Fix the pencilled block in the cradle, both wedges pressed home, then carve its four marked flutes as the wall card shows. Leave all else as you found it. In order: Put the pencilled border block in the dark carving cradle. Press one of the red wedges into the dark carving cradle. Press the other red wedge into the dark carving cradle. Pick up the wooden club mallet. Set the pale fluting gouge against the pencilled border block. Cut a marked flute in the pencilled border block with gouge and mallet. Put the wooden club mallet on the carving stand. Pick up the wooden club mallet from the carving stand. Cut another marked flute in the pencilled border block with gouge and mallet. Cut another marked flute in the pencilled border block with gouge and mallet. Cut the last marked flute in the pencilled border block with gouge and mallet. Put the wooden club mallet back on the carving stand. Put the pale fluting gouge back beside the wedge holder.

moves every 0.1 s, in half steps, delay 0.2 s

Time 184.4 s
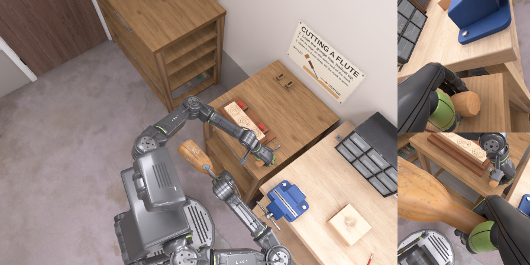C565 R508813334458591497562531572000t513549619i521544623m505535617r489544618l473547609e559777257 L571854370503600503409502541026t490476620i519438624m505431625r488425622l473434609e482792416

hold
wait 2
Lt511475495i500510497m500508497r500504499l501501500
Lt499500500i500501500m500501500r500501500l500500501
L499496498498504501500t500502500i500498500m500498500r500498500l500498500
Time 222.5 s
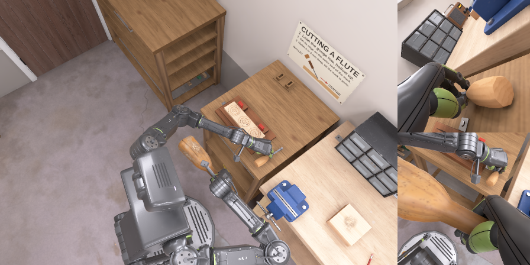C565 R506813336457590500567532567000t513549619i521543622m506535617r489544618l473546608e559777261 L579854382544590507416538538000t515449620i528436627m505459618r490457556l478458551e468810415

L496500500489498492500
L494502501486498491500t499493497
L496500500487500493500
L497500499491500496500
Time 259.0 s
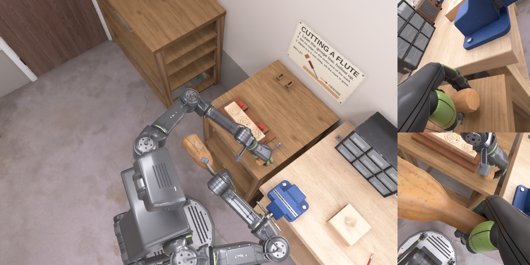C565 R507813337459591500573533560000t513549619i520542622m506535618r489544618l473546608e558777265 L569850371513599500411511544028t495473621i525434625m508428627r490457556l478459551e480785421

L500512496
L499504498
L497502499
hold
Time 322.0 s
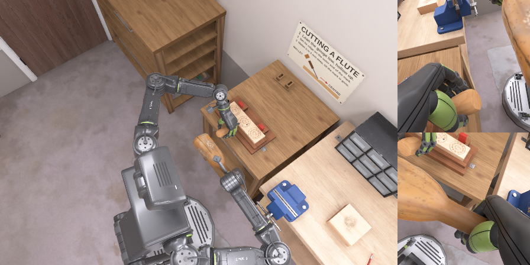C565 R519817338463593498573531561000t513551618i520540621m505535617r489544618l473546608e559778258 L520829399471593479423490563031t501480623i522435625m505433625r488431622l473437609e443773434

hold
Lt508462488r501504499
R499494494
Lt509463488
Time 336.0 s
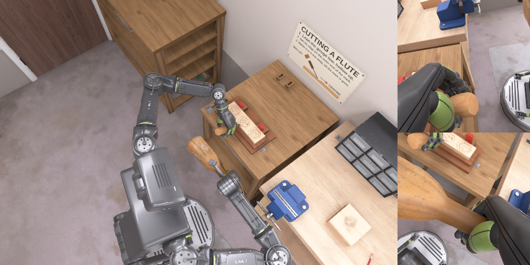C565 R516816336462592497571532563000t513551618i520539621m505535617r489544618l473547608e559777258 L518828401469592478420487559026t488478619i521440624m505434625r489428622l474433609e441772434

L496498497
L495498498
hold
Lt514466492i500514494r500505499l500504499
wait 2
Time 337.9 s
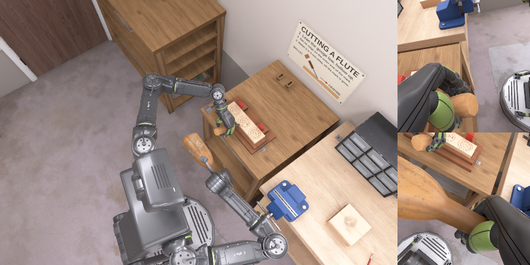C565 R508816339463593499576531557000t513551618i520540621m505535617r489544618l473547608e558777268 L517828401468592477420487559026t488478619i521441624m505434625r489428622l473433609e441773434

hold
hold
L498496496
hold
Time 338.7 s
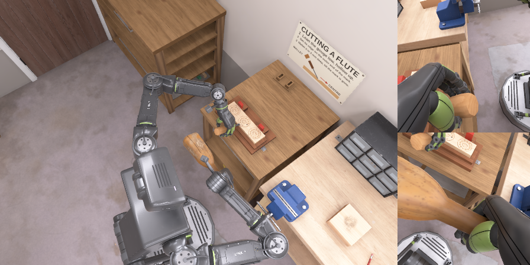C565 R509817338463593499577531556000t513551618i520540621m505535617r489544618l473547608e558777268 L517828401468592477420487559026t488478619i521441624m505434625r489428622l473433609e441773434

R585544552499536489500i497481488l501499500
R605554564496546488500
R583542553498538492500 Lt517465492r499505499
R492490493508498502500e498494496
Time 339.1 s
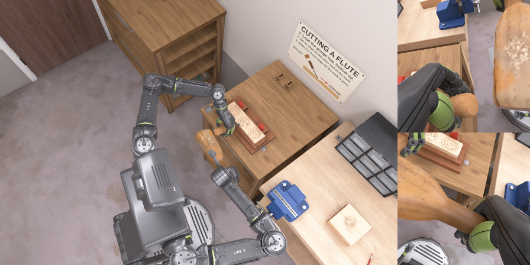C565 R520823346469595501586528542000t513551618i520540621m505535617r489544618l473546608e557779270 L517828401468592477420487559026t488478619i521441624m505434625r489428622l473433609e440773434

R403434430516462512500 Lt522466494
R386428418515458515500t506527485 Lr500507499
R433458452509476509500t506527484
R485486490505496504500 Lt518465492i499514494l500503500
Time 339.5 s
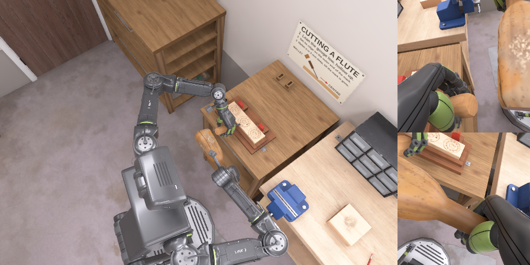C565 R513819341465594501580529553000t513551618i520539621m505535617r489544618l473546608e558779268 L517828401468592477420487559026t488478619i521441624m505434625r488428622l473433608e440772434

hold
R504496503
hold
hold
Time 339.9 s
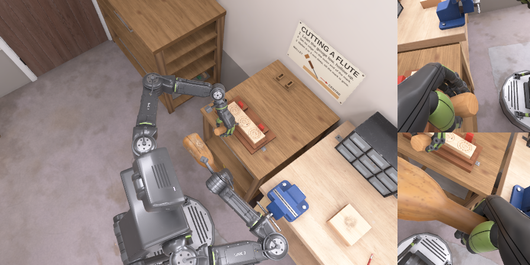C565 R509817339464593500577530557000t513551618i520539621m505535617r489544618l473546608e558778267 L517828401468592477420487559027t489479620i521440624m505434625r488429623l473434609e441773434

L498492492500498500500
L504488491
R499494498 L508488489501498502500
L508494489501498502500
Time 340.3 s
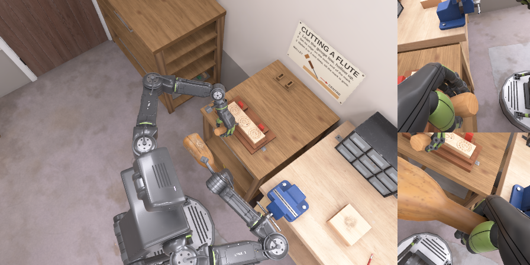C565 R509817338464593500577530557000t513551618i520539621m505535617r489544618l473546608e558778267 L517828400468592477420487558027t489479620i521440624m505434625r488429623l473434609e440772434

L505500488t516464491l501503500
L501504493
hold
L499500498
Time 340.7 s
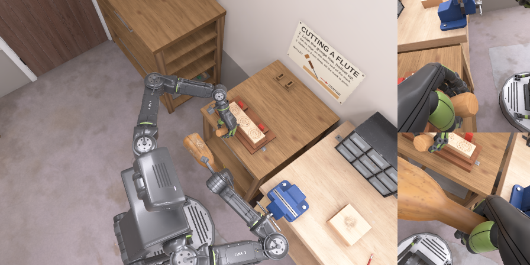C565 R509817338464593500577530557000t513551618i520539621m505535617r489544618l473546608e558778267 L519827398468592477419486557027t489479620i521440624m505434625r488429623l473434609e442772434

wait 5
L499498498t515465491
hold
hold
R510498501
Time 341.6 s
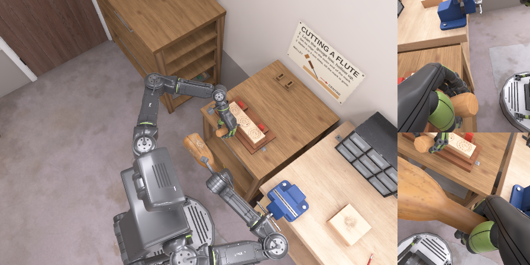C565 R509817338464593500577530557000t513551618i520539621m505535617r489544618l473546608e558778267 L519828399468592477419486557027t488479619i521440624m505434625r488429623l473434609e442773434

R560514522499510498500
R612534544494522494500
R624546558495534491500 L501498497
R592542553498534492500e491504534
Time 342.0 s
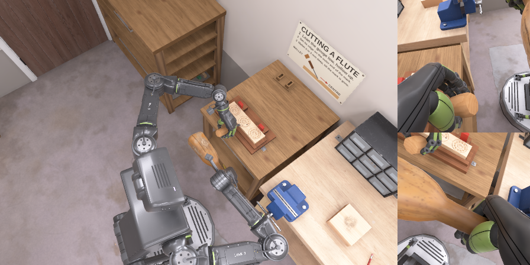C565 R517820342466594499580530552000t513551618i520539621m505535617r489544618l473546608e558778266 L519828399468592477419486557027t488479619i521440624m505434625r488429623l473434609e442773434

R491488491506496503500
R405430424515462515500t506528485i498484490l501497499 Lt520466493i500511495m500507498r500507498
R390424409513458516500i498483489
R438458449509476509500t506528483i497480487l500501500
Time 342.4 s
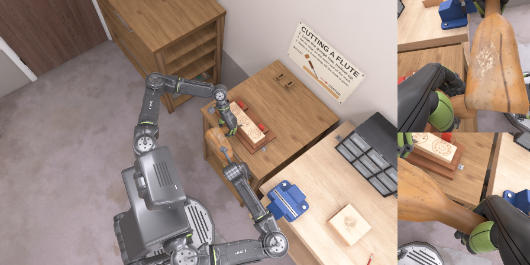C565 R527823346467594499582530548000t513551618i520539621m505535617r489544618l473547608e558779267 L520828399468592477419487558025t486478618i520442623m505435624r488428623l473432609e442773434

R485486485t506528484i497481488l500501500 Lt517465492
hold
hold
hold
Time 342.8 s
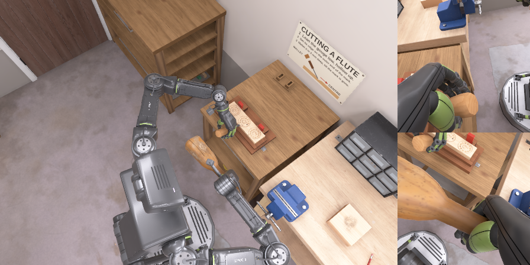C565 R514816336463593496572531562000t513551618i520540621m505535617r489544618l473546608e559777260 L519828398468592477419486557027t488479619i521440623m506434625r488429622l473434609e442773434

L497494495500500500500
hold
hold
L497492499496498497500
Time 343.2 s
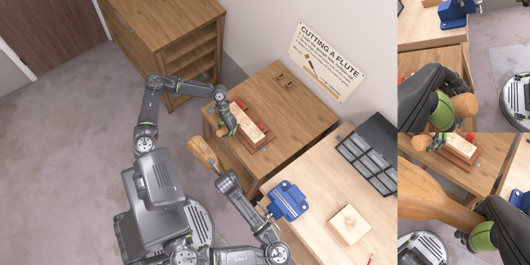C565 R515816337463593496572532562000t513551618i520540621m505535617r489544618l472546608e559777260 L519828399468592476419486558027t489479619i521440623m506434625r488429622l473434609e442773434

L497486499492496498500
Rt506527484i497481488l501499500 L497488499491496496500
L496492500491496496500
L496492500491494496500
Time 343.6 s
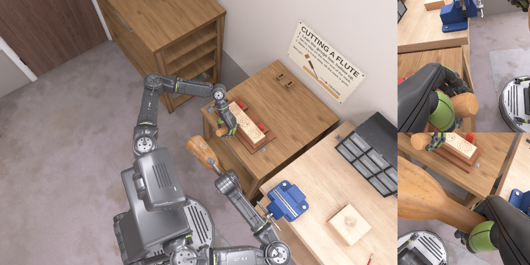C565 R515816337463593496572532562000t513551618i520540621m505535617r489544618l472546608e559777260 L519827399469591472418490557027t489479619i521440623m506434625r488429622l473434609e441773434

L497494499491496496500
L499500498
R499494498 L499504498
L498502496
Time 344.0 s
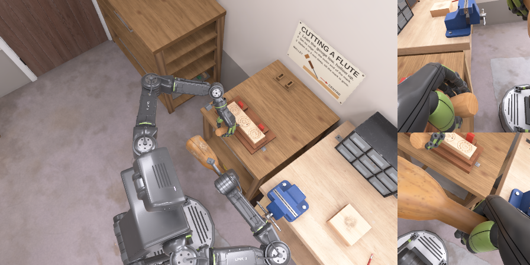C565 R515816337463593496572532562000t513551618i520540621m505535617r489544618l473546608e559777260 L518826399473590465416496555027t489479619i521440623m506434625r488429622l473434609e439774434

L498500496
hold
hold
L499494498
L500490500
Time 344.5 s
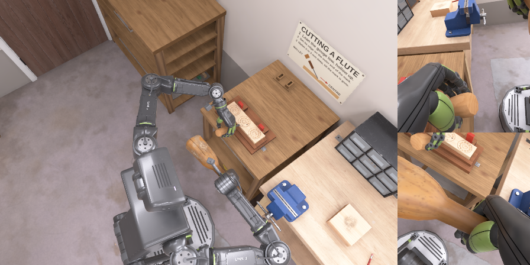C565 R515816337463593496572532562000t513551618i520540621m505535617r489544618l473546608e559777260 L519827399473590465416496555027t489479619i521440623m506434625r488429622l473434609e439774434

L500494500
L500500500
L499502498
hold
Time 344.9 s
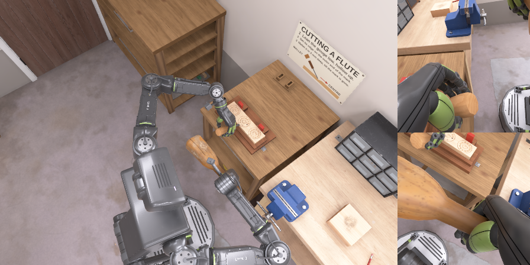C565 R515816337463593496572532562000t513551618i520540621m505535617r489544618l473546608e559777261 L519826399473590465416496555027t489479619i521440623m506434625r488429622l473434609e439774434

Lt515465492i499513495m499508497r501506499l501503499
hold
R505498502505504502500
R538514532499520498500
R573532563493538495500
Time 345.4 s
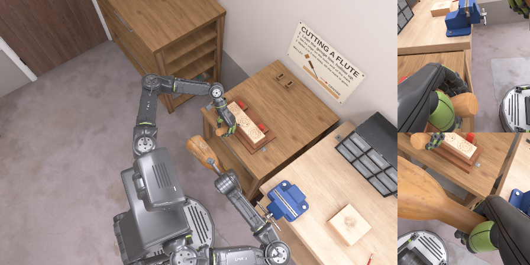C565 R515816337463593496572532561000t513551618i520540621m505535617r489544618l473546608e559777261 L519827400473590465416496555027t489479619i521440624m505434625r489429623l474434609e439774434

R594548577490548490500
R579544562494540489500e486504555
R495492496507500501500e499494498
R414432424516466512500t506528485i498484490l503496498e512482446 Lt533463493r499508497l499501500e504494498
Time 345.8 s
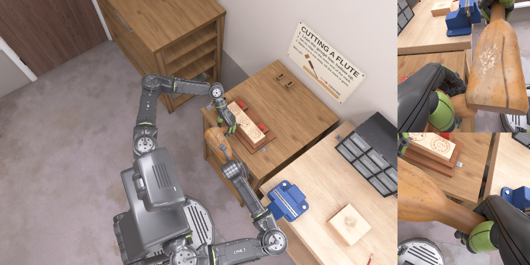C565 R529825350468595497586531540000t513550618i520539621m505534617r489544618l472547608e557778270 L519827401474590466416496554025t485478618i521442623m505435625r489428623l473432609e439774434

R387418404514458517500e508484448 Lt531463492m500508496
R428448443511474512500t506528483i497480487l500501501 L496494493500498500500t526462491i499513495r499506498
R478482480506492506500t506528484i497481488l498501501 Lt517461489i498518493r500503499l500501500
Lt512462488i498521492r500502500
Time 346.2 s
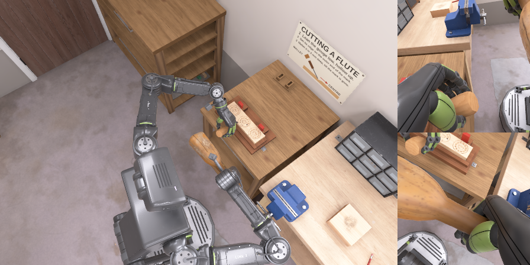C565 R515815338463593495574533559000t513551618i520540621m505535617r489544618l474545607e559776264 L519827399473590465416496555031t496480622i522436625m505433625r488430622l473433609e439773434

Lt510462489
Rt506527484l501500500 Lt510463489r501503499l500501500
R497494495
Lt512465490i499519492r501505499l500501500
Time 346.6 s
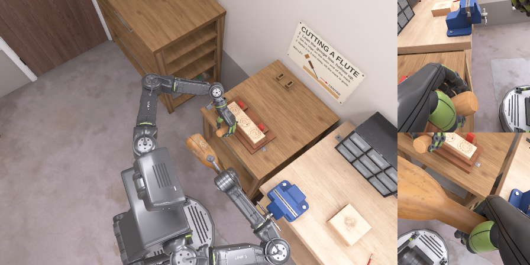C565 R514814338462592495573533560000t513551618i520540621m505535617r489544618l472546608e559776263 L519827400473589464416496554029t493479621i521437625m505432625r488429622l473434609e439774434

Rl502499499
L498496496t513466491i499517493r500505499l501502500
hold
hold
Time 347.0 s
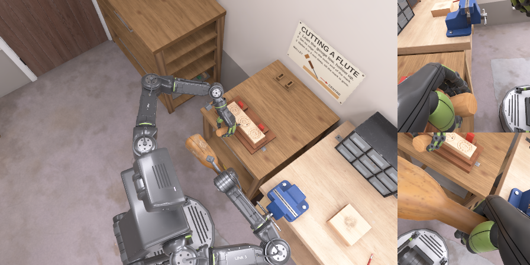C565 R514814337462592495573533560000t513551618i520540621m505535617r489544618l474545608e559775263 L519827399473590465416496554027t489478619i522439624m505433625r489427622l473433609e439774434

hold
L502490495
L506482490502500499500
L519472481503500496500
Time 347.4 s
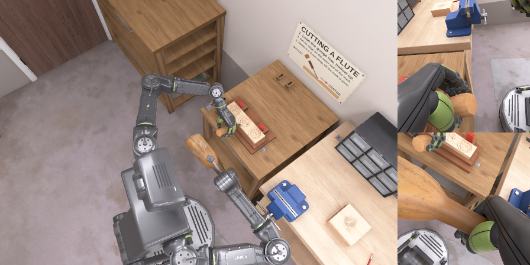C565 R514814337462592495573533560000t513551618i520540621m505535617r489544618l474545607e559776263 L519827399473590465416496554026t488478619i522440624m505433625r489427622l473432609e438774434

L533470473505498493500
L551478459508498489500
L563492448509498486500t514467492i498515494m500510497r501505499l502503500
L573504438509498484500
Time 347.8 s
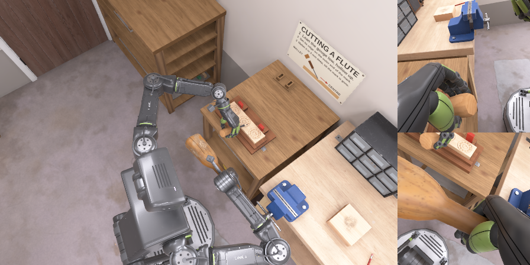C565 R514814337462592495573533560000t513551618i520540621m505535617r489544618l474545607e559776263 L524822395477591467415498553026t488477619i522440624m505433625r489427622l473432609e441773434

L578514433511496483500e571504489
Ri497482488l499500500 L580520430511496483500l501502499e574504485
L579520432511496483500e574508481
L575524437509498484500e572512477
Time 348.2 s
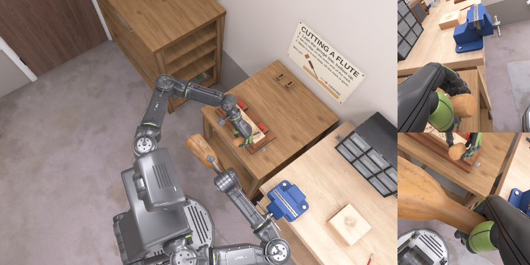C565 R514814337462592495573533560000t513551618i520540621m505535617r489544618l474545607e559775263 L541824383488596473415503552025t486477618i522441623m506433625r490427622l474431609e454774433

L566530449508498485500e566508476
L553540463507498487500e551516477
L541544475507496492500
L534550484505498493500
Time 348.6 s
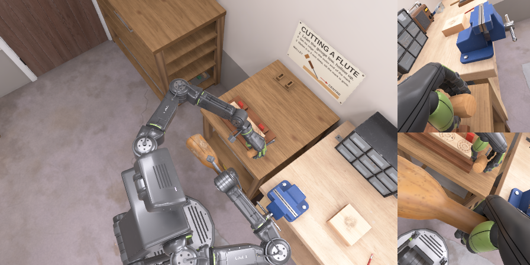C565 R514814337462592495573533560000t513551618i520540621m505535617r489544618l473545607e559776263 L557831371498598479415509551025t486477618i522441623m506433625r490426622l475431609e469776428

L528554489503498494500
L525550491
Ri497482489l501499500 L521540493503500496500
L514528492503500496500
